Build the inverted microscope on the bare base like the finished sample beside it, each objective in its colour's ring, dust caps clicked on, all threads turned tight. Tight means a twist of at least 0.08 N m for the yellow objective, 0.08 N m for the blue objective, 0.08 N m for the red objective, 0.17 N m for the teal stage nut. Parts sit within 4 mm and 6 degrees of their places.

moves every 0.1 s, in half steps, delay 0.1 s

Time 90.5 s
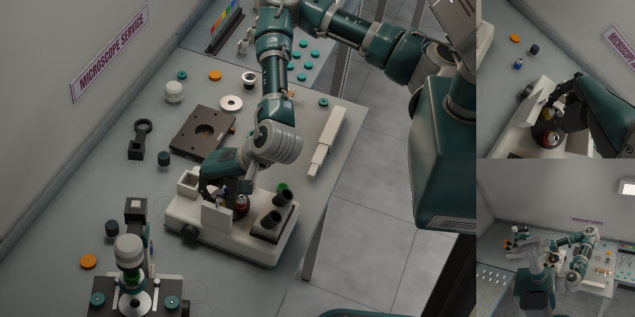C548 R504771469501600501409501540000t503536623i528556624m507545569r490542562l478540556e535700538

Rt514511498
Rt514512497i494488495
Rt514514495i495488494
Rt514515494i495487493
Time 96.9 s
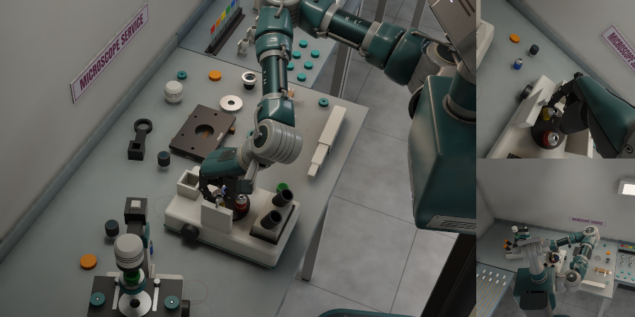C548 R504771469501600501409501540004t508532624i523559625m507545569r490542562l478540556e535700538

hold
hold
Rt504500499i497501500
Rt503497499i498504500
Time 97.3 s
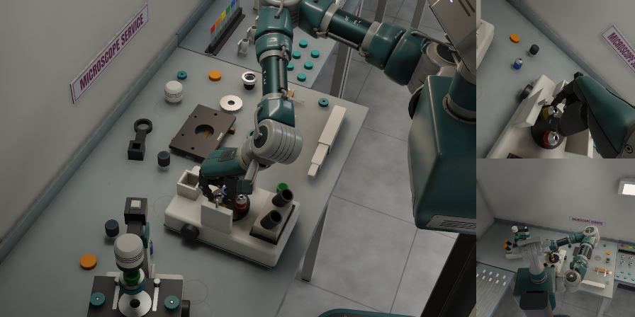C548 R504771469501600501409501540007t514531624i518562625m507545569r490542562l478540556e535700538

Rt502496499i498505500
Rt498497500i501503500
Rt491499500i507500500
Rt486504500i512496500
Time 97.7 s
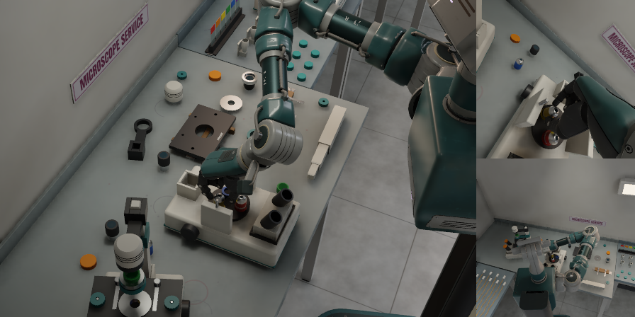C548 R504771469501600501408501540014t517527623i516567625m507545569r490542562l478540556e534700538

Rt486507500i512494500
Rt493508500i506493499
Rt503511499i499489497
Rt511515497i493485495
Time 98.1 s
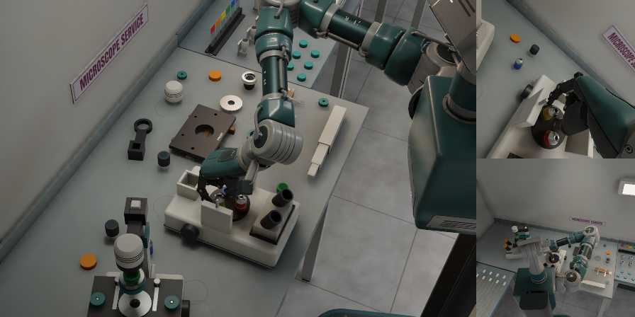C548 R504771469501600501409501540005t501533624i529561625m507545569r490542562l478540556e535700538

Rt513516496i493485494
Rt514510498i494489496
Rt515511498
Rt515512497i495488495
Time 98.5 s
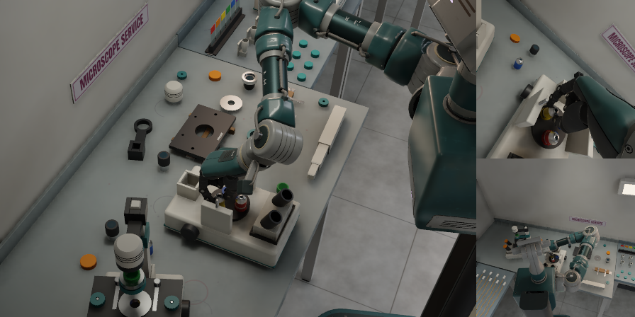C548 R504771469501600501409501540000t504536623i526557624m507545569r490542562l478540556e535700538

Rt514514495i495487494
Rt514515494
Rt513517493i495485493
Rt512518493
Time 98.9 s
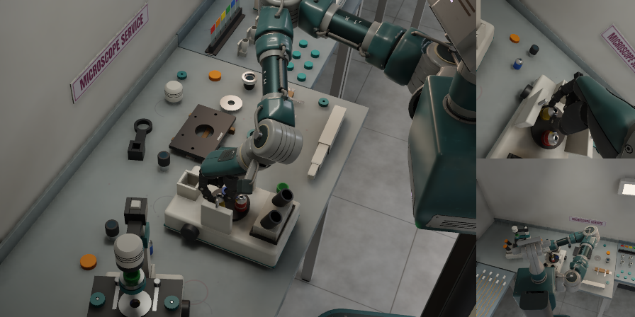C548 R504771469501600501409501540005t509532624i522560625m507545569r490542562l478540556e535700538

hold
Rt509520493i501483494
Rt503499499i498503500
Rt502496499i498505500
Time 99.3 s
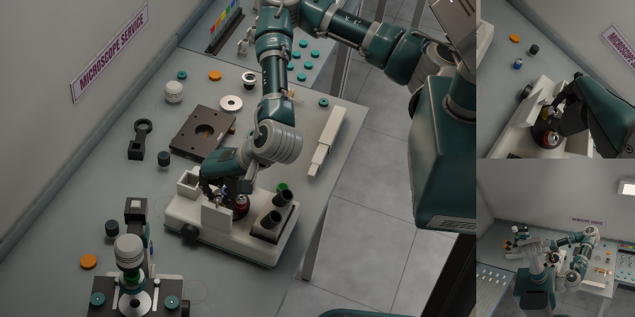C548 R504771470501600501409501540007t515531624i517562625m507545569r490542562l478540556e535700538

Rt500496500i499505500
Rt494498500i505502500
Rt488502500i511498500
Rt486506500i513494500
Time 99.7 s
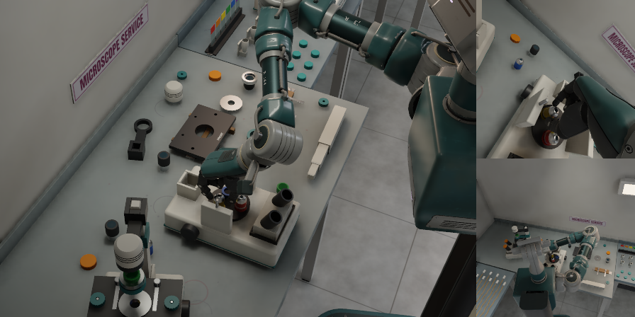C548 R504771469501600501408501540014t515527624i517567625m507545569r490542562l478540556e534700538

Rt490507500i509493500
Rt499510499i502491498
Rt509514498i495487496
Rt513516497i492484494
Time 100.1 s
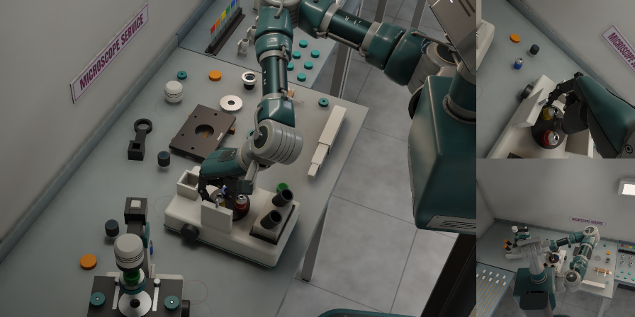C548 R504771469501600501409501540002t501534623i529559624m507545569r490542562l478540556e535700538

Rt515511498i494488496
hold
Rt514512497i494488495
Rt514513496i494487494
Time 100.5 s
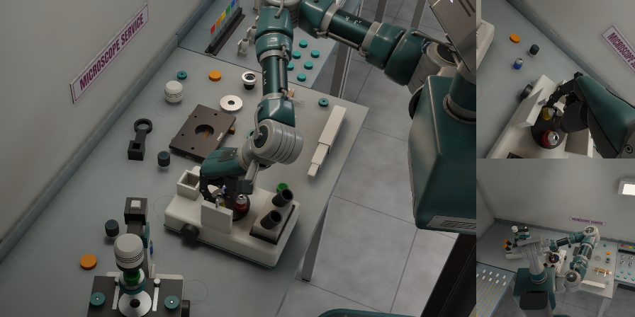C548 R504771469501600501409501540001t505535624i527557625m507545569r490542562l478540556e535700538

Rt514515494i494487493
hold
Rt513518493i497485493
Ri498484494
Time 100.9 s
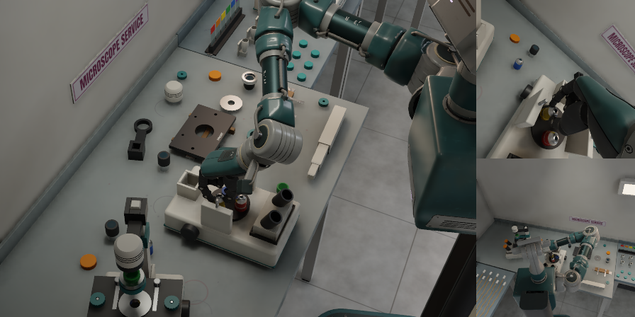C548 R504771469501600501409501540006t510532624i521560625m507545569r490542562l478540556e535700538

Rt510519493
Rt504500499i497501500
Rt502497499i498504500
Rt501496500i499505500
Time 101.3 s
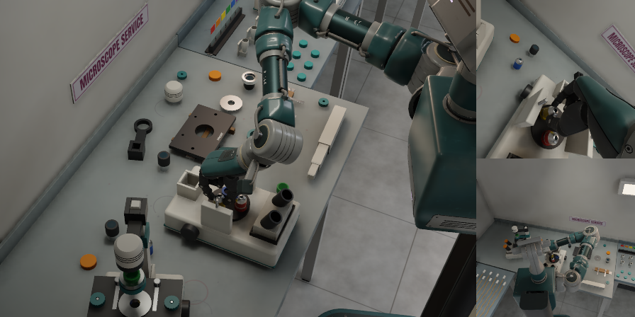C548 R504771469501600501409501540008t516530624i516562625m507545569r490542562l478540556e535700538

Rt497497500i503503500
R501500499t491500500i509500500
Rt486504500i513495500
Rt487507500i512493500
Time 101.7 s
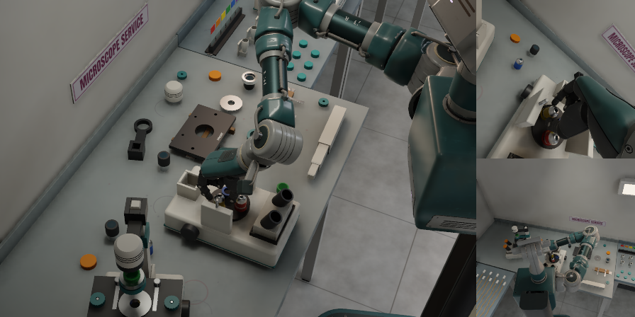C548 R504771469501600501408501540014t513527624i519567625m507545569r490542562l478540556e534700538

Rt495508500i505492499
Rt505512499i497488497
Rt512516497i492484494
Rt515511498
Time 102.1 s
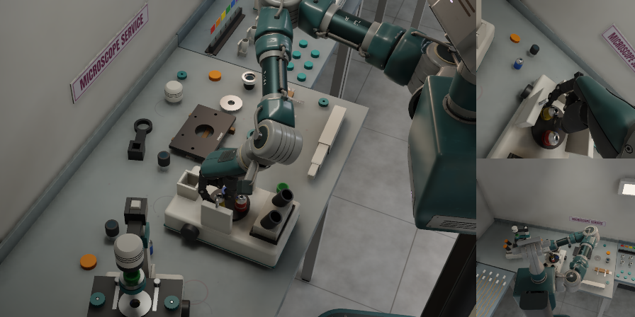C548 R504771469501600501409501540000t502535624i529556624m507545569r490542562l478540556e535700538

hold
Rt514511497i494489495
Rt514513496i493488495
Rt514514495i493488494
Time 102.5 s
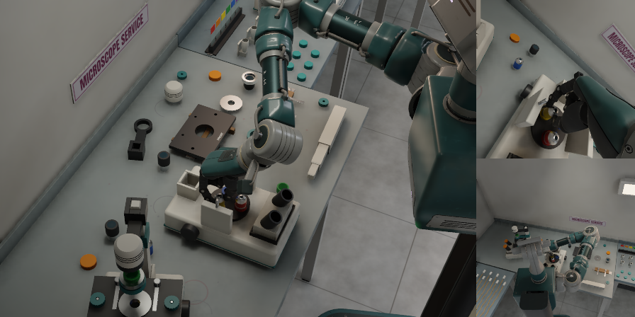C548 R504771469501600501409501540001t506534624i527556624m507545569r490542562l478540556e535700538

Rt513516494
Rt513518493i496485493
Ri497484493
hold
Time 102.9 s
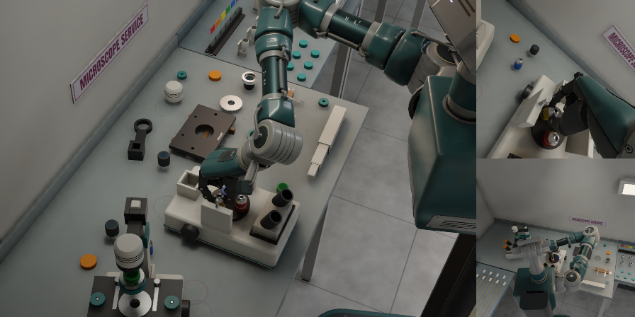C548 R504771469501600501409501540006t512531624i521560625m507545569r490542562l478540556e535700538

Rt503500499i497501500
Rt502498499i498503500
Rt501496499i498505500
Rt498497500i500504500
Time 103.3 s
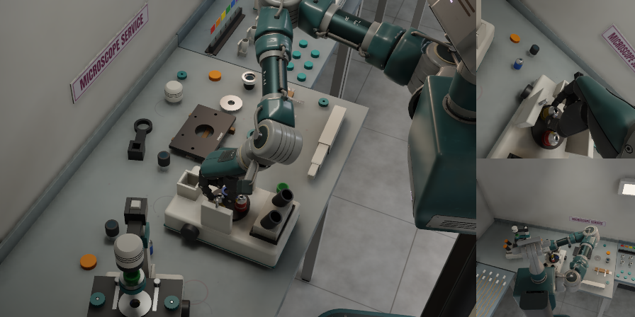C548 R504771469501600501408501540010t517529624i516563625m507545569r490542562l478540556e534700538

Rt492499500i506502500
Rt487503500i512497500
Rt486507500i513494500
Rt492508500i508493500
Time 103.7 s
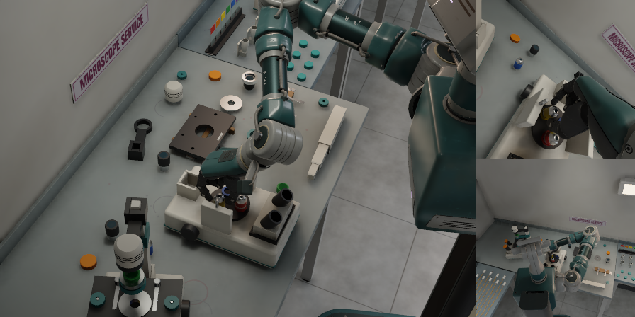C548 R504771469501600501409501540013t509527624i522566625m507545569r490542562l478540556e535700538

Rt501510499i500490498
Rt510514498i494485496
Rt513516497i492484494
Rt515511498i494489495
